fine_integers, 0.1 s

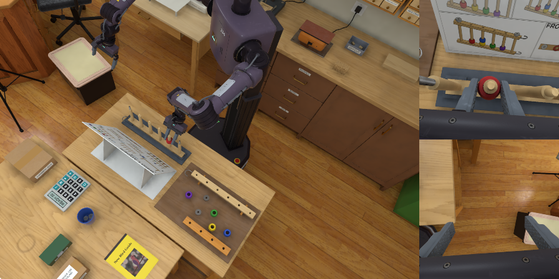R 633 -283 1111, 34 -3 -94, 57 -79 23, 110. L 444 193 957, 44 29 -85, 54 -84 -1, 34. Base. Camera 641 887 2326, -25 -40 -88, -92 38 9
63337,-28348,111150,28006,9604,4734,11000,44413,19280,95703,-27543,-8116,-7873,3409,0,0,0

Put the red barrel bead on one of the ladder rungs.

63333,-28328,111154,28000,9605,4728,11000,44349,19289,92434,-27590,-8102,-7893,46,-8,-1,0
